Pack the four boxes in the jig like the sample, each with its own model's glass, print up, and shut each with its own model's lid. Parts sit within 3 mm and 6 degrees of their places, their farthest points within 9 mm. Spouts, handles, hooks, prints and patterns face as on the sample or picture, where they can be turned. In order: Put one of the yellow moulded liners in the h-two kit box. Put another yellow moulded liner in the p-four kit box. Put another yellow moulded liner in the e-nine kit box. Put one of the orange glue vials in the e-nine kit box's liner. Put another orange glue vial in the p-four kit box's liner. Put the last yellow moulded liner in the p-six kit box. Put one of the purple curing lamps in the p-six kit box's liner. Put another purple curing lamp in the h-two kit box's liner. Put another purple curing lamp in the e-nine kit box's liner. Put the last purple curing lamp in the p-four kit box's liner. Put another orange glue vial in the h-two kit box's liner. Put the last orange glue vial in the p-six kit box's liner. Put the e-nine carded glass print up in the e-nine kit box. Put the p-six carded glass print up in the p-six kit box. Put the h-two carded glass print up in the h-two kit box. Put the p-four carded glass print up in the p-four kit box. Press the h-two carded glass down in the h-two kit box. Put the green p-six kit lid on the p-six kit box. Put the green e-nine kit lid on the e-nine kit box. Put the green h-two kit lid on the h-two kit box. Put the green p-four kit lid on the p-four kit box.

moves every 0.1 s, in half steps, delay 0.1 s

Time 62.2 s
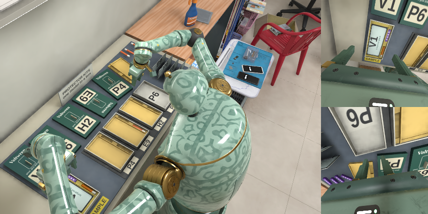C552 R496754489489599506448499415036e564707521 L440733346501600499551500586110e472702286

R479500605503502500500
R479500605
R479500605502502501500
R481500607
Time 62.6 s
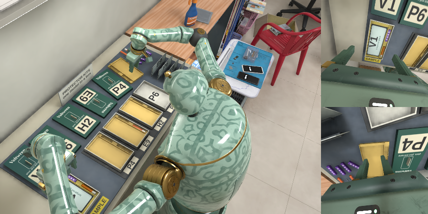C552 R492754512490599506447499415036e568707522 L440733346501600499551500586110e472702286

R480500604503502500500
R479502603503502500500
R479504603
R480510598502502501500
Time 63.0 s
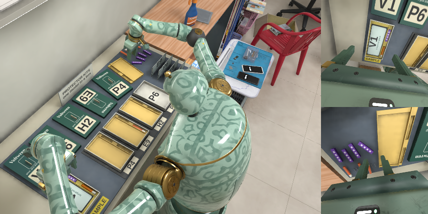C552 R488754535490599506446499416036e566707522 L440733346501600499551500586110e472702286

R483512585
R486512569503502500500
R490510549
R493508530
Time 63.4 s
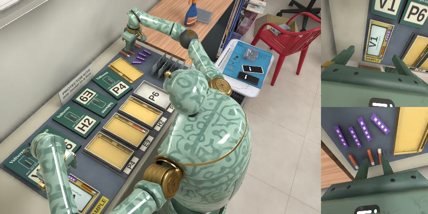C552 R485757552490599506445499417036e557708519 L440733346501600499551500586110e472702286

R496504517
R496500507
hold
hold
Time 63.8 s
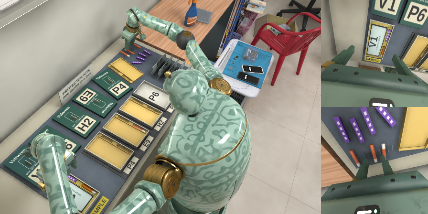C552 R484758556490599507445500417036e553709518 L440733346501600499551500586110e472702286

hold
hold
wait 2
R515508492500500500485
R528518482
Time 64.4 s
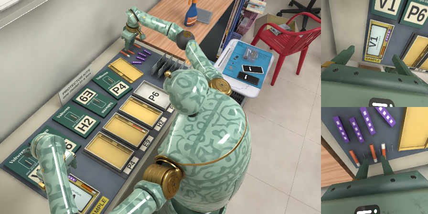C552 R484758555490599507445500417036e553709518 L440733346501600499551500586110e472702286

R532518480
R527518484500498500500
R515524492
R505526497
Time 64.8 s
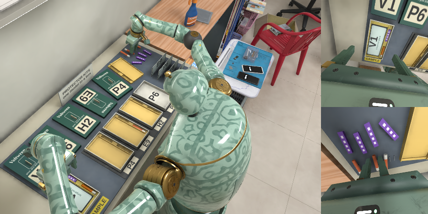C552 R490763552490599507445500416021e562711522 L440733346501600499551500586110e472702286

R501518498
hold
hold
R500498500500500500486
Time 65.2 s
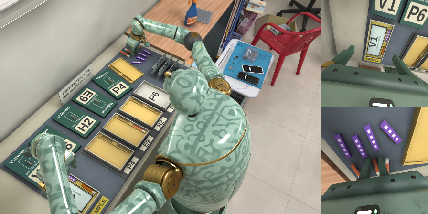C552 R490766552490599507446500416021e563713522 L440733346501600499551500586110e472702286

R500498500
hold
hold
R501494498
R501476498500500500497
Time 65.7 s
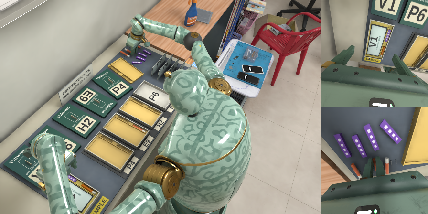C552 R490766552490599507446500416009e563713522 L440733346501600499551500586110e472702286

R501460496
R499464486500492500500
R498474475500484500500
R499486460500476500500
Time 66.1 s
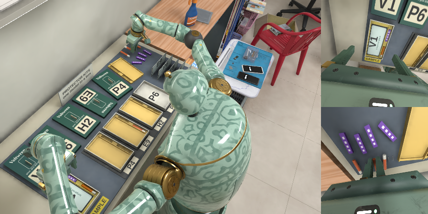C552 R490760550490599507448500415009e563710522 L440733346501600499551500586110e472702286

R498492446500468500500
R498494441497464500500
R496494439497464500500
R496496436500462500500
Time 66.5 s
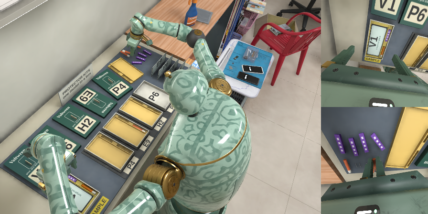C552 R489758540488599504468500405009e566709522 L440733346501600499551500586110e472702286

R497496435500462500500
R498494438500464500500
R498494438500464500500
R498496438498462499500
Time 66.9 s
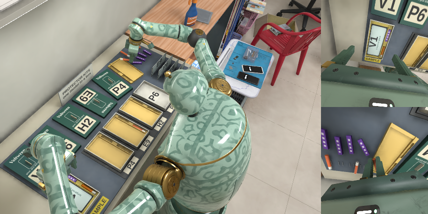C552 R488757526488599501496500400009e567708522 L440733346501600499551500586110e472702286

R498496438497462500500
R498496438499464502500
R498496438500464500500
R498494438498462499500
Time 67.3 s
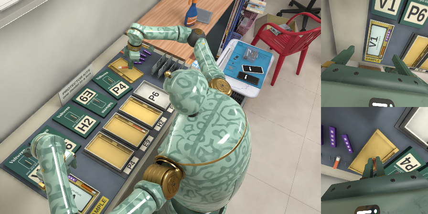C552 R487756512488599497524500403009e566707522 L440733346501600499551500586110e472702286

R499494436498462499500
R499496436500464500500
R498496438499464502500e481488492
R498496438499464502500
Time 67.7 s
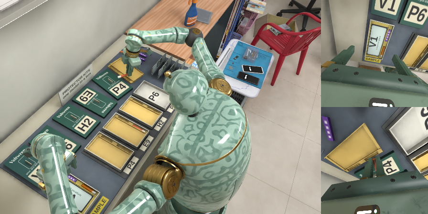C552 R487755498490599494551500414009e562706521 L440733346501600499551500586110e472702286

R498496438500464500500
R498496438500462500500
R499496439500462500500
R500496438498464499500
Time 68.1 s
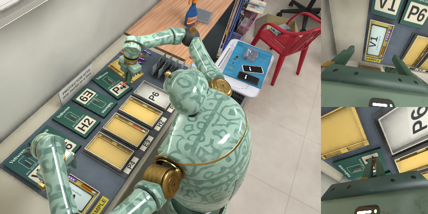C552 R486755485492599492573500432009e557704518 L440733346501600499551500586110e472702286

R498496438498464499500
R498496438499464502500
R499496439499462502500
R499496439500462500500
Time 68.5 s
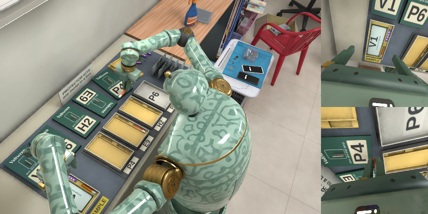C552 R485754471495599489589500455009e550703515 L440733346501600499551500586110e472702286

R499496439500464500500
R499496442500464500500
R500496445499464502500
R498496443497464500500
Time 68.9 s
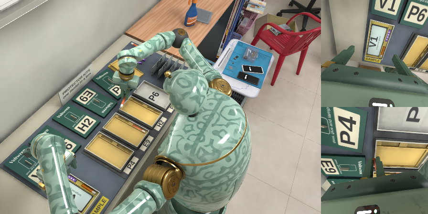C552 R485754458498599489598500482009e542701510 L440733346501600499551500586110e472702286

R499498442498464499500
R498496438500464500500
R497496435499464502500
R499496436499464502500
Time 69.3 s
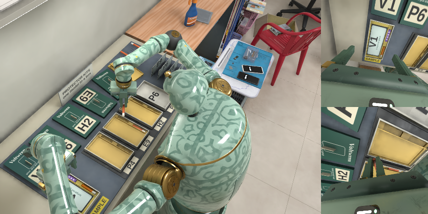C552 R484753445502599488600499510009e534700503 L440733346501600499551500586110e472702286

R500496438500464500500
R499496439500462500500
R498496441500462500500
R498498443499464502500
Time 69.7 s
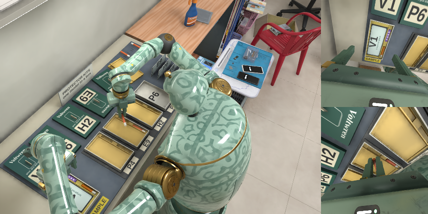C552 R484753431505599489593499537009e526698494 L440733346501600499551500586110e472702286

R498500446499464502500
R500502445500464500500
R498502441500466500500
R499506436499464502500
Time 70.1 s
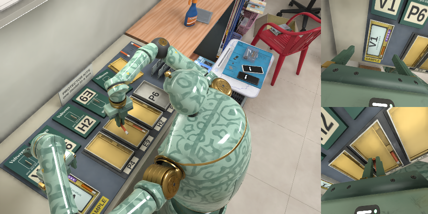C552 R483753419508599491579499562009e520697484 L440733346501600499551500586110e472702286

R500508438499464502500
R499510442500466500500
R498510449500470500500
R500506463499478502500
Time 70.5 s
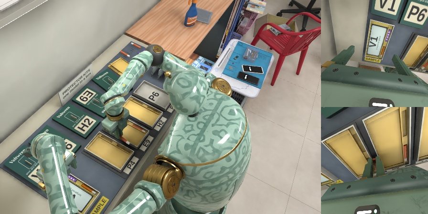C552 R483755406511599493559499581009e514697471 L440733346501600499551500586110e472702286

R501502477499486502500
R501500490
R500500497500498500500
hold
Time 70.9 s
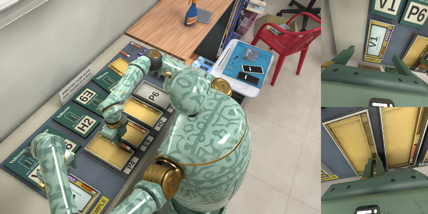C552 R482756400511599494549499587009e512697466 L440733346501600499551500586110e472702286

hold
hold
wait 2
R503510500
R504520501
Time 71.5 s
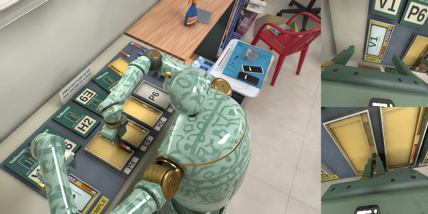C552 R482756400511599494549499587009e512697465 L440733346501600499551500586110e472702286

R502520501
R502514501
R503508500499502502500
hold
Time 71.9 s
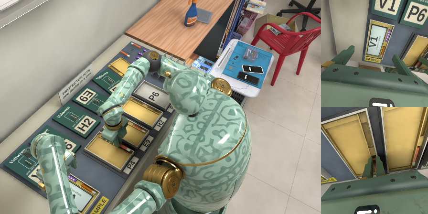C552 R483760400511599494549499587009e512699466 L440733346501600499551500586110e472702286

R500498500500500500500
hold
hold
hold
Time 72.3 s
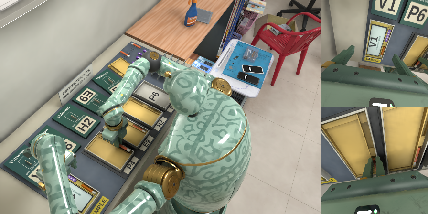C552 R482760400511599494549500587009e512700466 L440733346501600499551500586110e472702286

hold
R502500501500500500513
hold
hold
R501498498
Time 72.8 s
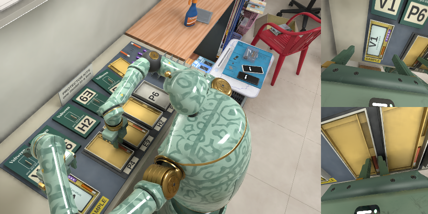C552 R483760400511599494549500587022e512700466 L440733346501600499551500586110e472702286

R502486501
R502464507
R501460533502502501503
R500476571502504501500
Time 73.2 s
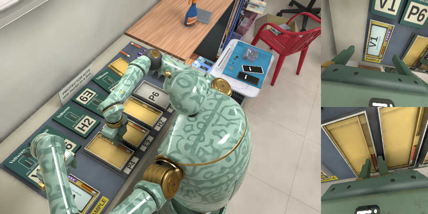C552 R483755402511599494550500587022e512698467 L440733346501600499551500586110e472702286

R500492599502504504500
R502496609502506504500
R502496609503506503500
R502496609504506501500
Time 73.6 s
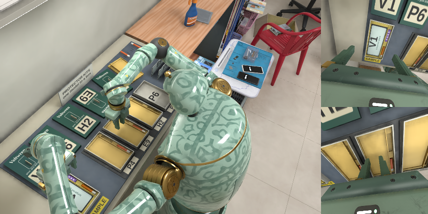C552 R483753423508600495553501585025e520695482 L440733346501600499551500586110e472702286

R502498609503506503500
R501498611503506503500
R501496611503504503500
R501496611503504503500
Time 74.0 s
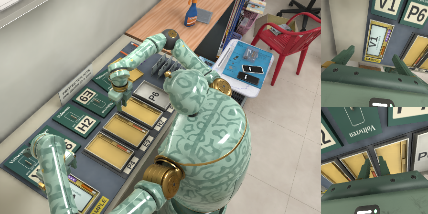C552 R483753447506600496557500582025e531694497 L440733346501600499551500586110e472702286

R502498609503506503500
R502496609505506504500
R499496609505506504500
R501498611504508501500
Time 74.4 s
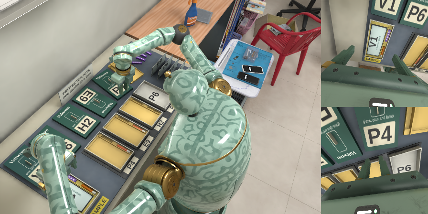C552 R483752471503600497560501580025e543693508 L440733346501600499551500586110e473702286

R501502608504508501500
R500508602503504503500
R501512589503502503500
R502512572503504503500
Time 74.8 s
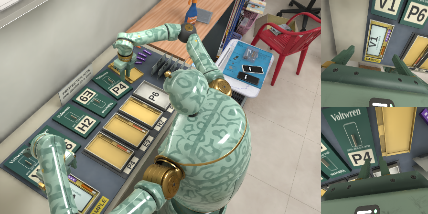C552 R483754494501600498563500577025e552695513 L440733346501600499551500586110e473702286

R500508552
R502506535
R502504520502502501500
hold
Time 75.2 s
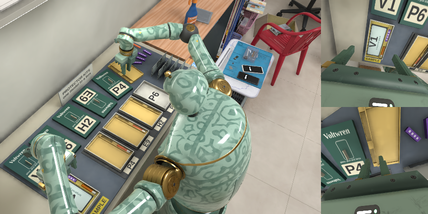C552 R483756505500600499565500576025e555697515 L440733346501600499551500586110e472702286

hold
hold
hold
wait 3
R505510497500500500491
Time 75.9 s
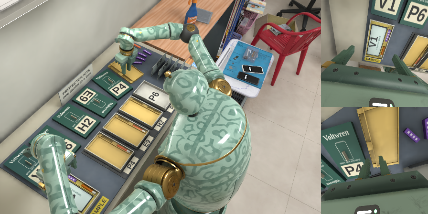C552 R483756505500600500565500576025e555697516 L440733346501600499551500586110e472702286

R510522495
R510524495
R510520495
R505524497
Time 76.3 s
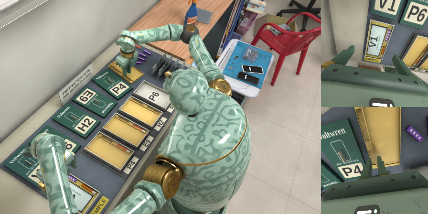C552 R485760504500600500565500576016e556699517 L440733346501600499551500586110e472702286

R504528498
R503518500
R500504500
hold
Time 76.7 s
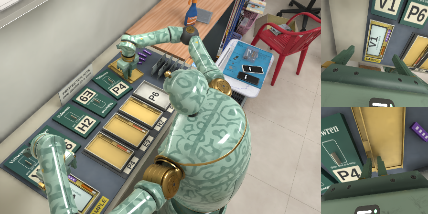C552 R485765504500600500565500576016e556701517 L440733346501600499551500586110e472702286

hold
R501500498500500500484
hold
hold
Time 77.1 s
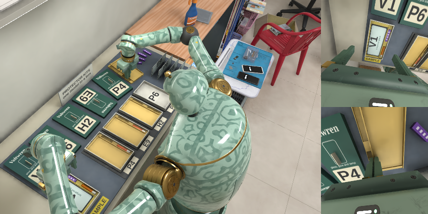C552 R485765504500600500565500576001e556701517 L440733346501600499551500586110e472702286

R502498501
R502494501
R501478498
R501462498500502500500
R504460498500510500500
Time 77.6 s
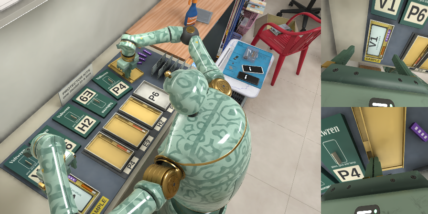C552 R485763504500600500565500576001e556700517 L440733346501600499551500586110e472702286

R508466496500520500500
R511468493501528498500
R512468492501534498500
R513468490500538500500
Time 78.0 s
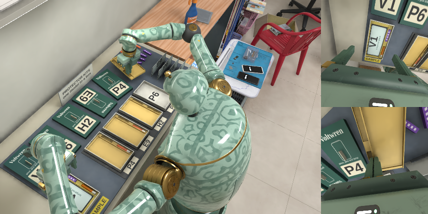C552 R487755503500600500575500566001e558697517 L440733346501600499551500586110e472702286

R515470492500538500500
R514470493500536500500
R512470492500536500500
R512474492500536500500
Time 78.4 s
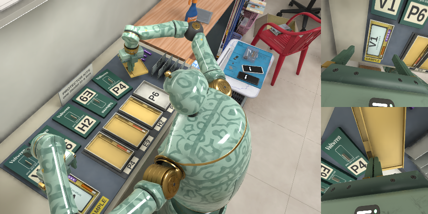C552 R490748501500600500591500542001e560694517 L440733346501600499551500586110e472702286

R514478493500536500500
R514478493500534500500
R515478492500534500500
R515482489500534500500
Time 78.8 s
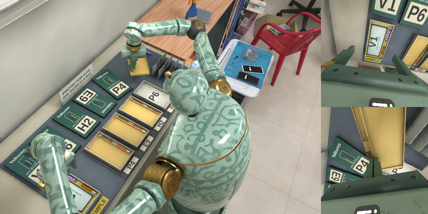C552 R492743500500600500599500516001e562692517 L440733346501600499551500586110e472702286

R516488490500536500500
R519494490500536500500
R516498490500534500500
R513500490498534499500
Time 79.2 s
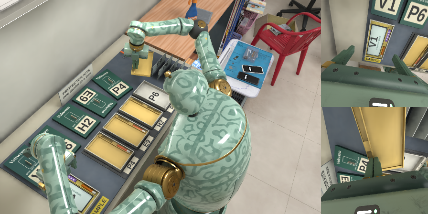C552 R496741498500600500599500489001e565692517 L440733346501600499551500586110e472702286

R512500492498536499500
R512498492500536500500
R514498493500536500500
R514498493500536500500
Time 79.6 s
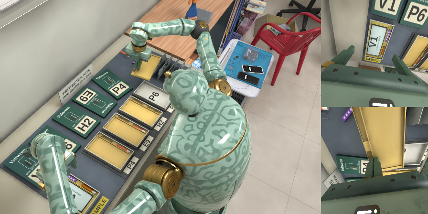C552 R498741496500600500593500462001e567693518 L440733346501600499551500586110e472702286

R512498492500536500500
R512498492500536500500
R514500493500536500500
R514500493500536500500
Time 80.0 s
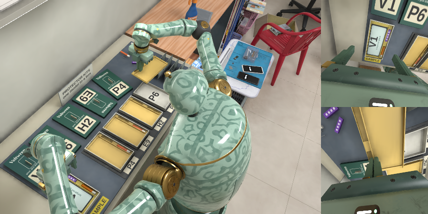C552 R501741494500600500579500438001e568694519 L440733346501600499551500586110e472702286

R513498490500536500500
R512498492500538500500
R512500492500536500500
R514500493500536500500
